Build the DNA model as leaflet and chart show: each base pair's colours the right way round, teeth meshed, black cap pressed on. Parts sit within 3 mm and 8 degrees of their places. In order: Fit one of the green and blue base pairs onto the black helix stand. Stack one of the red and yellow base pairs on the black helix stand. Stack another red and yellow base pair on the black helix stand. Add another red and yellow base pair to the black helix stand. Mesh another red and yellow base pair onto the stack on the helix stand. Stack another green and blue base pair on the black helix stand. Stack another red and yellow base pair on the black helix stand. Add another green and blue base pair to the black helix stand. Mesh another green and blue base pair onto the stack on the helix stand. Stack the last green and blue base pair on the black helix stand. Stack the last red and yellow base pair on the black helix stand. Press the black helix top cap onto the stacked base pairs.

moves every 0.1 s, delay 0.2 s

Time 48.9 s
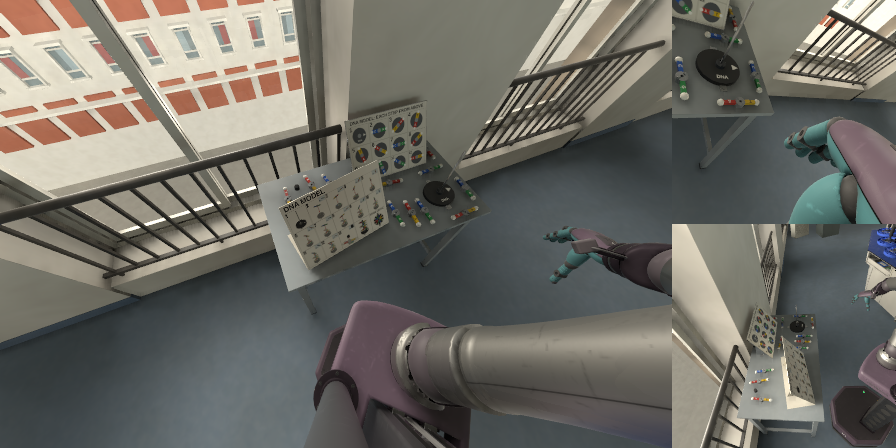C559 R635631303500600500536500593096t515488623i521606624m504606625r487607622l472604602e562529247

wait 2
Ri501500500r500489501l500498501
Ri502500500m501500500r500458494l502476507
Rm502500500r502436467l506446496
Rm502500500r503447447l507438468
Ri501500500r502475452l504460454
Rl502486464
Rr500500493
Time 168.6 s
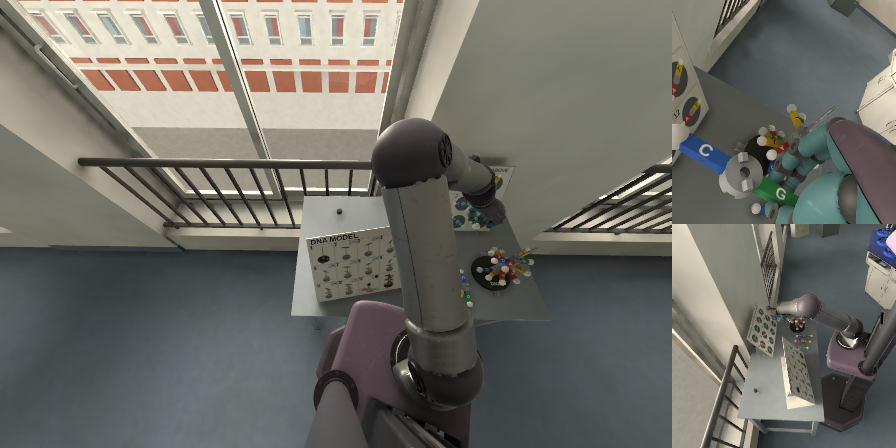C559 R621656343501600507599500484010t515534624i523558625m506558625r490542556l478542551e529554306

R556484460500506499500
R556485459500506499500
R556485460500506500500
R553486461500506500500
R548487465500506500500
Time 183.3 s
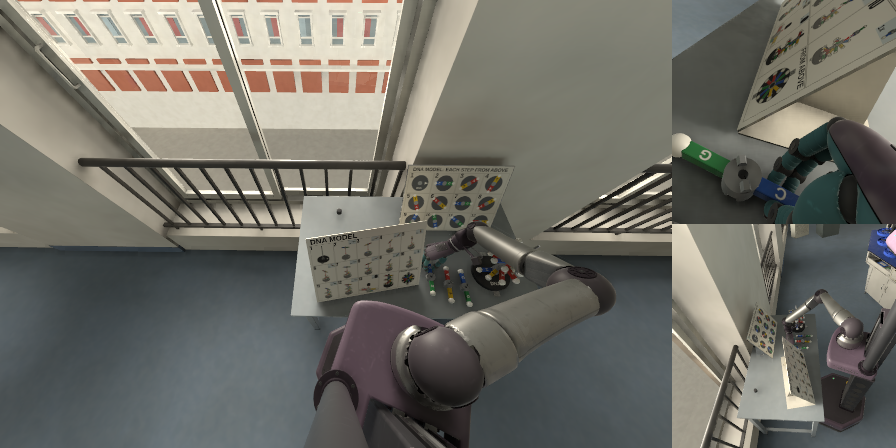C559 R599725329499597474400500503010t515533624i523558625m506558626r491540558l479540552e629618278

R518457496500520500500e509471464
R519462495500523500500e508475463
R519466495500523500500r500502500e506477464
R519470495500524500500e504478465
R519472494501524500500e502478467
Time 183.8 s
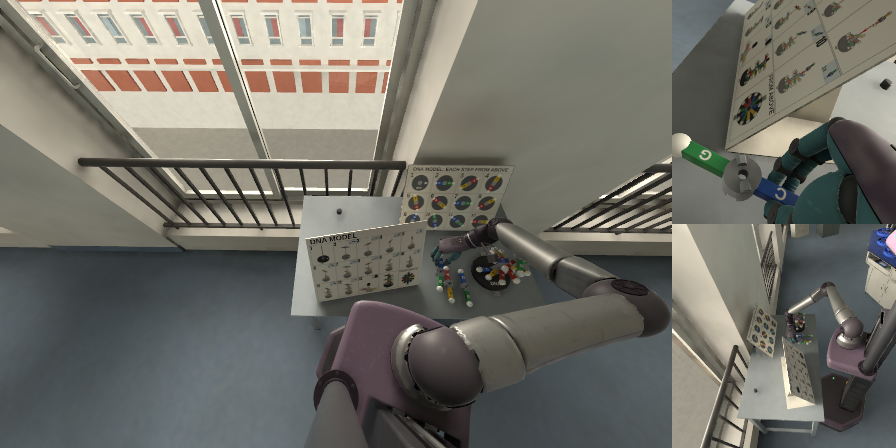C559 R605707328493597475404500528010t515533624i523558625m506558626r490541556l478542551e632606264

R518474494501524500500e501480468
R518475494500524500500
R518476494500524500500
R518477494500523500500
R518477494500523500500
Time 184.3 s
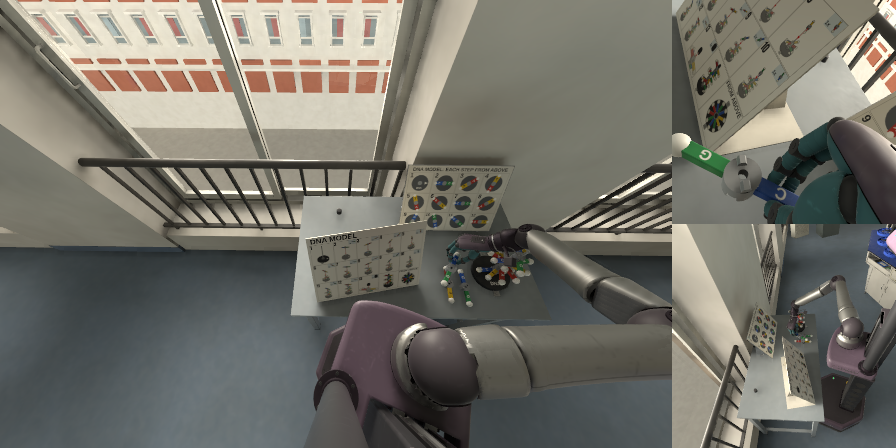C559 R613696327485597480420500560010t515533624i523558625m506558626r490543556l478542551e632597250

R517477494500524500500
R517477494500524500500
R517477494501524500500
R517478494501523500500
R517478494500523500500
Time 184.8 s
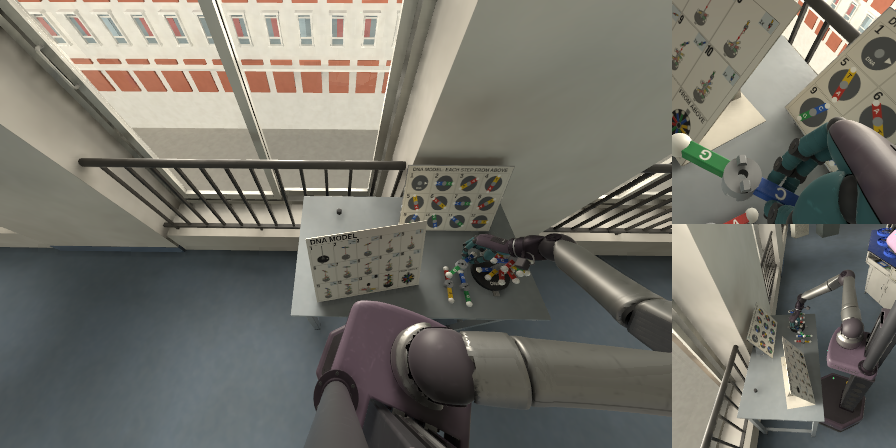C559 R621686325479597486446500584010t515533624i523558625m506558626r490543556l478542551e630588238

R517479494500523500500
R517478494500524500500
R517479493500524500500
R517479494500524500500
R518480494500524499500
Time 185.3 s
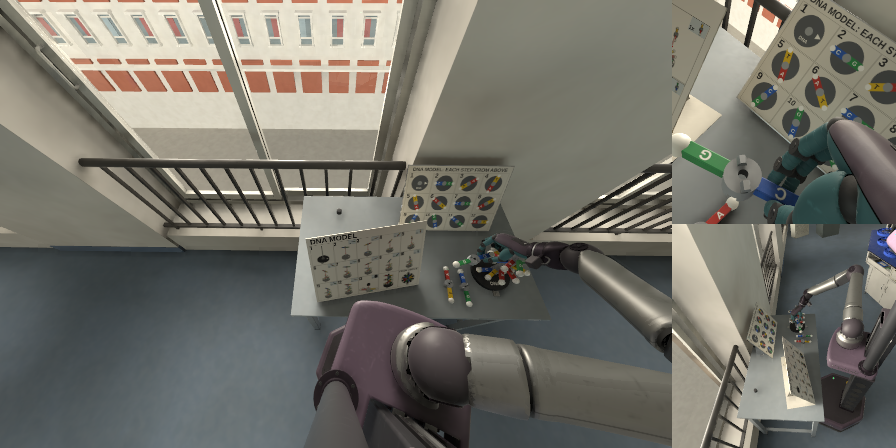C559 R629677323476597495478500598010t515533624i523558625m506558626r490543556l478542551e624578230

R518480494500524499500
R519480494500524499500
R519480494500523500500
R519480494500523500500
R519480495500523500500
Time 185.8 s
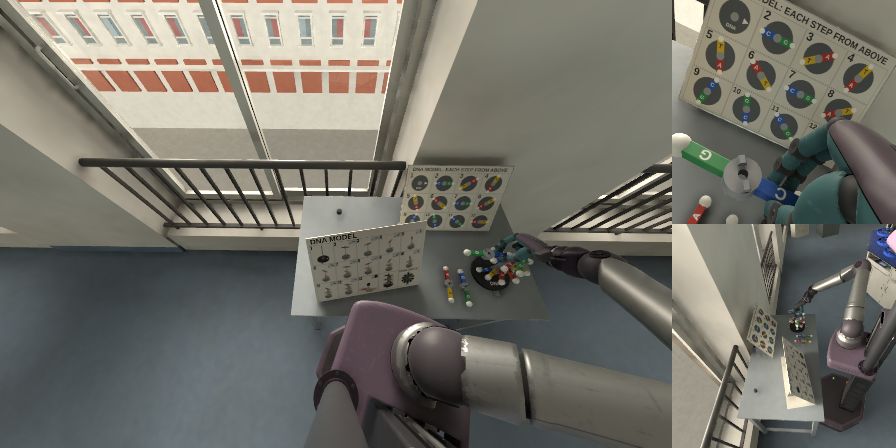C559 R637669321476597503514500599010t515533624i523558625m506558626r490543556l478542551e617567227

R519480495500524499500
R519480495500524499500
R519481495500524499500
R520481495500524500500
R520482496500523500500
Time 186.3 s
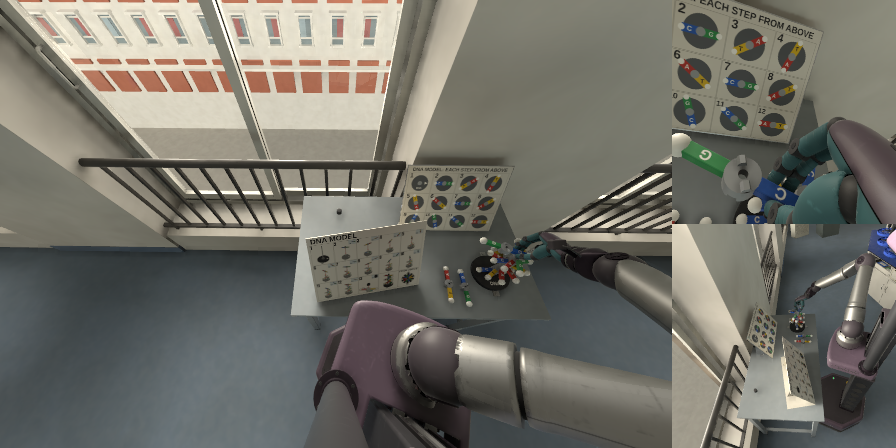C559 R646661319479597511547500588010t515533624i523558625m506558626r490543556l478542551e609556229

R521482496500523500500t500511497i500495499r500500499
R521483497500523499500
R522483497500524499500
R522483497500524499500
R522483497500524500500
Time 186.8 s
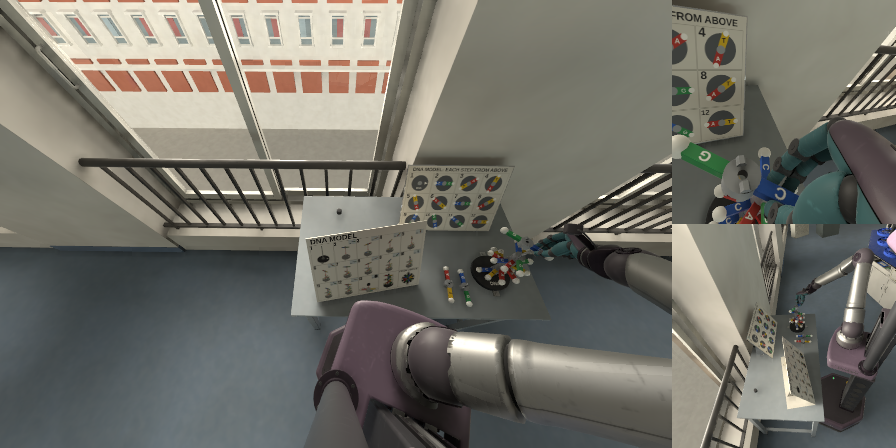C559 R655654318484597518574500567010t515533624i524558626m506558626r490543556l478542550e600545239

R521484497500522500500
R519485497499520500500
R515487497499516499500
R511490498500513499500
R507493498500508499500
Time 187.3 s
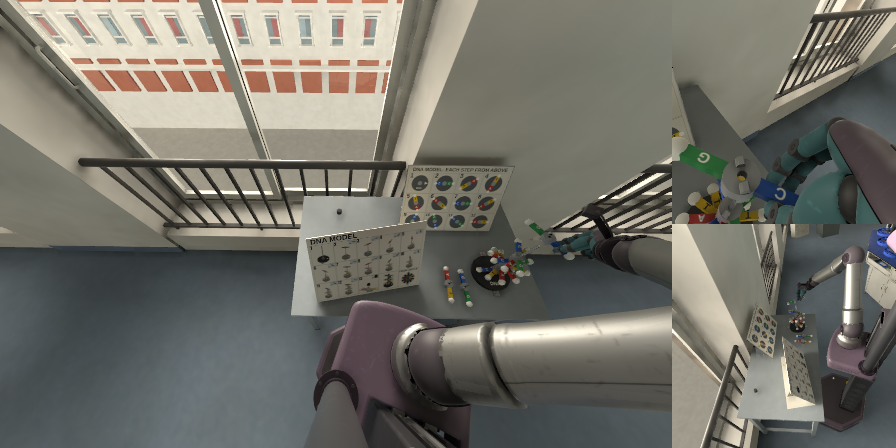C559 R665647317490597522592500539010t515533624i524558626m506558626r490543556l478542550e590539255

hold
R501498499500502500500
hold
hold
hold
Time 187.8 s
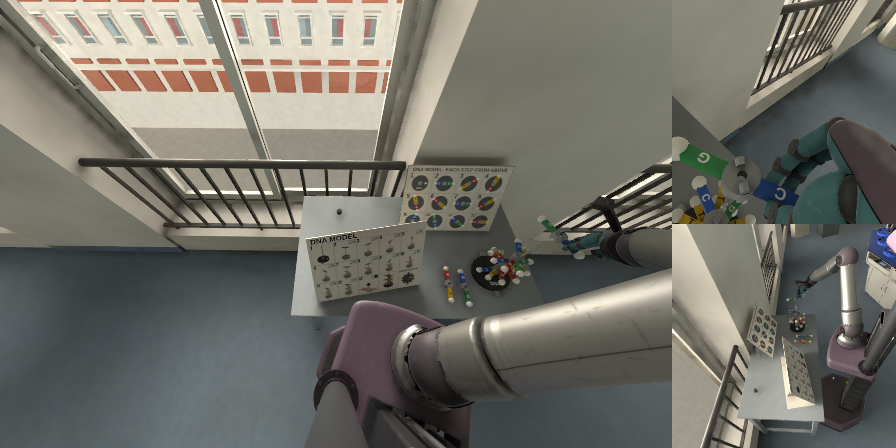C559 R668645316493597523595500530010t515533624i524558626m506558626r490543556l478542550e588539259

R495511498499500500500
R492522498
R492530498499501500500
R496530499
R498524499
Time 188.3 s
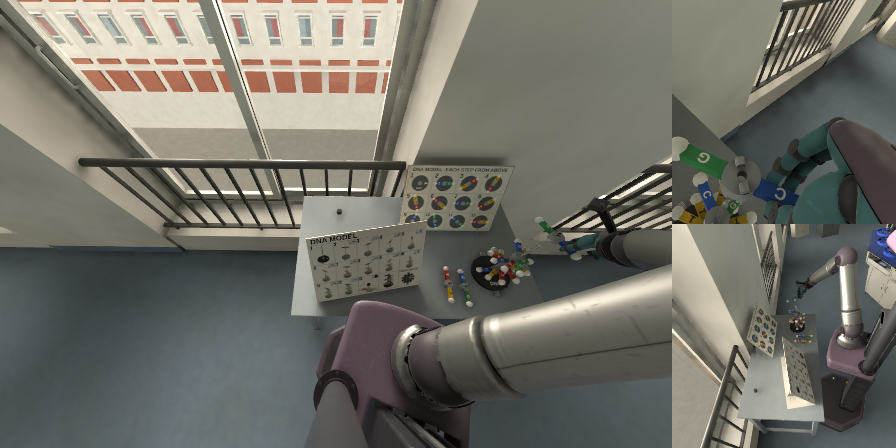C559 R666650316493597522596500530010t515533624i524558626m506558626r490543556l478542550e590540261

R499519499
R499514499
R499512499t501511497i498495498m500495498
R499511499
R499511499
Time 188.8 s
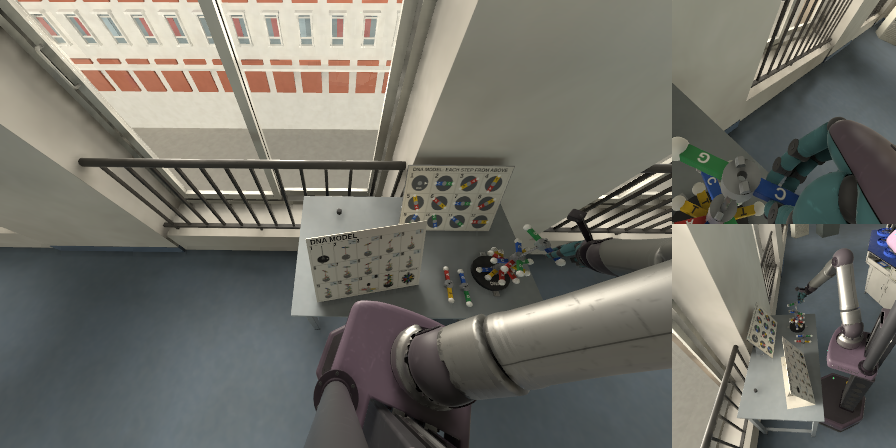C559 R666659316493597522596500529010t515533624i524558626m506558626r490543556l478542550e595544262

R499508499
hold
hold
hold
hold
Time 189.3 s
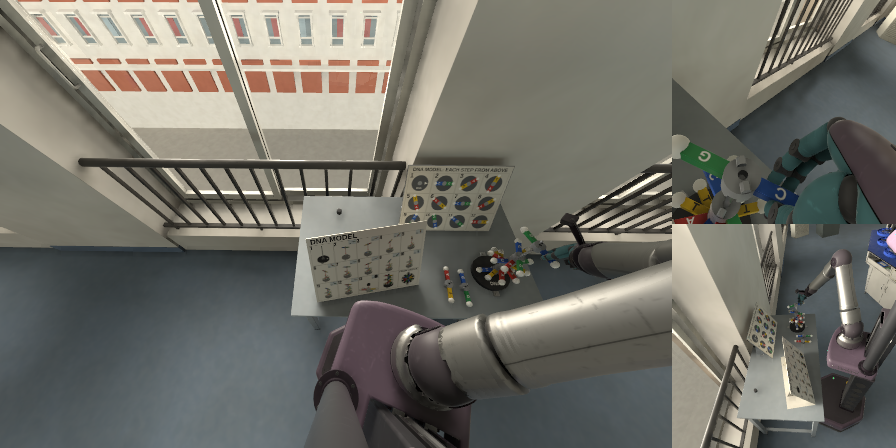C559 R666663316493597522596500529010t515534624i523558625m506558626r490543556l478542550e597545263

R499507499
R499517499500499500500
R499528499
R500534499
R499534500
R499529500
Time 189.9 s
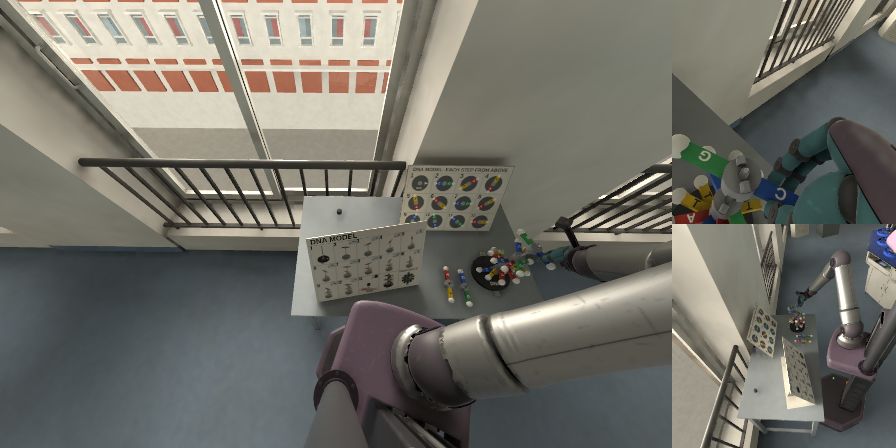C559 R666669316493597521596501529010t515534624i523558626m506558626r490543556l478542550e603550263

R499520499
R499512499
hold
hold
R499499499500499500500
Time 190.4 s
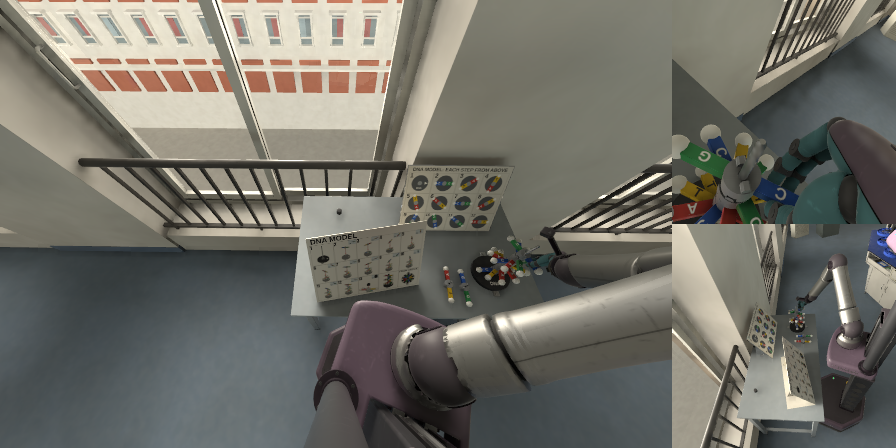C559 R666680316493597522596501530010t515534624i523558625m506558626r490543556l478542550e608555264

hold
hold
hold
Rt500506499i500497499m500497499
Rt501500500i500499500m500499500
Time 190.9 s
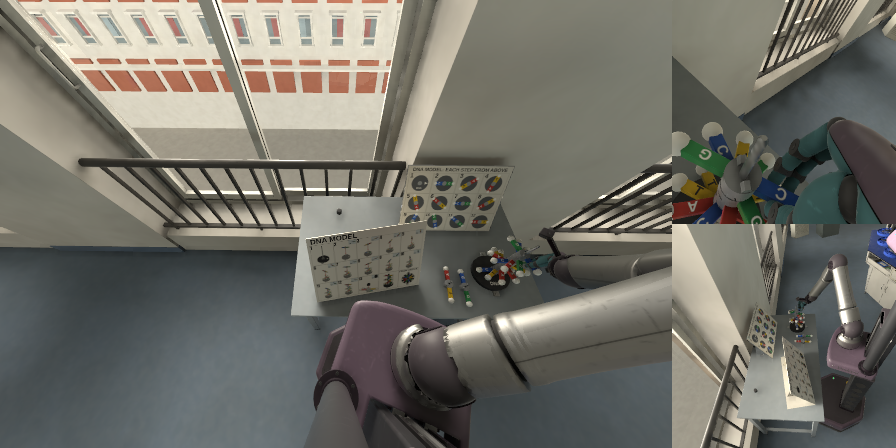C559 R666680316493597521595501530010t515534624i523558625m506558626r490543556l478542550e609555264

Rt500498500i500502500m500502500
Rt500496500i500505500m500504500
Rt500495499i500506499m500508499r500499502l500499501
Rt500497500i500505500m500506500r500497503l500498505
Rt500499500m500503500r500498506l500499504
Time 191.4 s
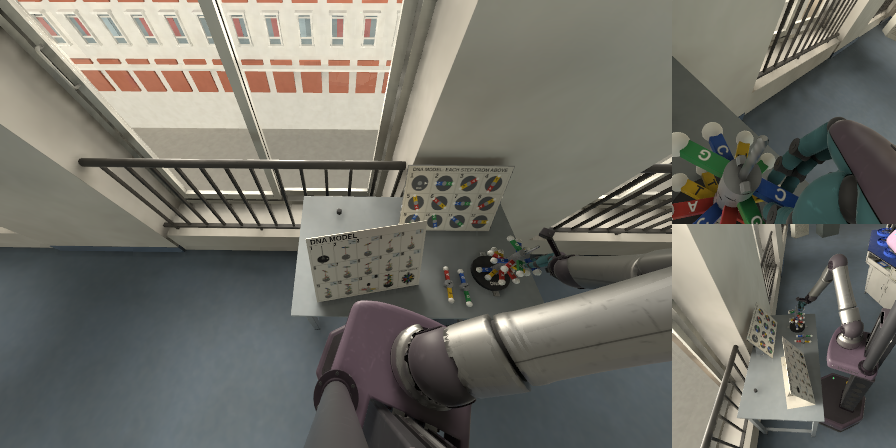C559 R666680316493597521595501530016t515530625i523561625m506561626r490543556l478542550e609555264

Rr500499504l501498504
Rt500501500r500500503l501499504
Rr500500502l501499504
Rr500500502
Rr500500502
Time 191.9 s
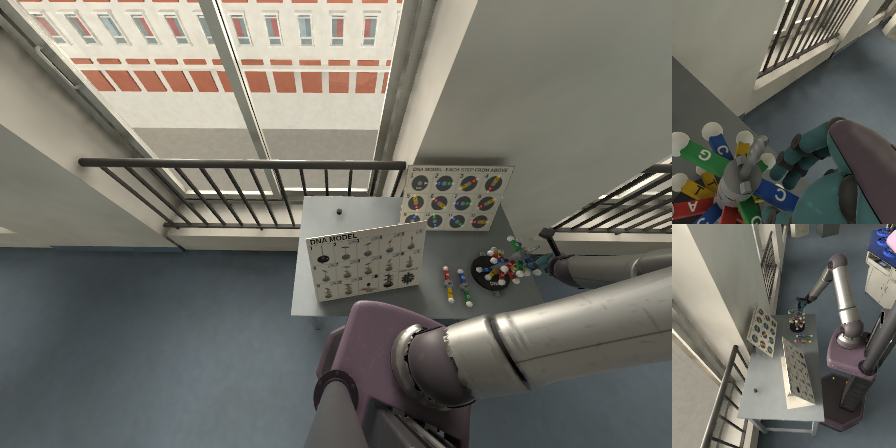C559 R666680316493597521595501530022t515528625i523565625m506565626r490540562l479539557e609555264

R500494499r500500502l500500501
R500485497r500500502l500500501
R497476489500501500500r500500502
R492472475499503500500
R485476460498505499500
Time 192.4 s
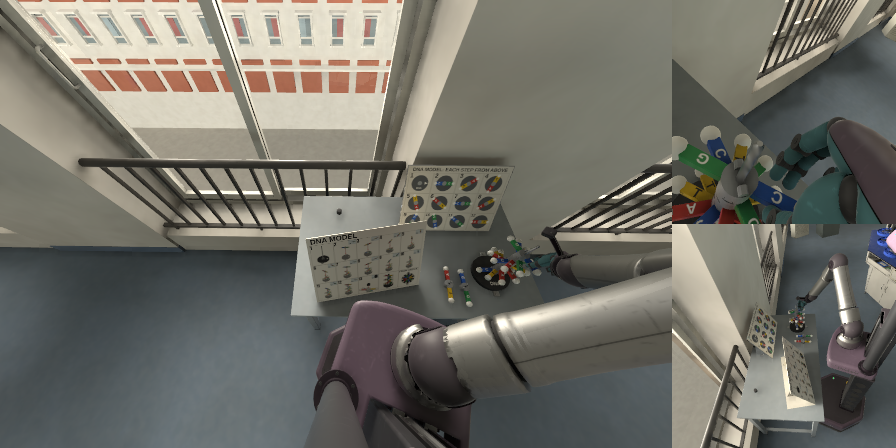C559 R666676315493597521595501530021t515529625i523565625m506565626r490540565l479539559e606553262

R478486449497507499500
R472504450496508499500
R469524461496509499500
R468542477496509499500
R469553492496509499500
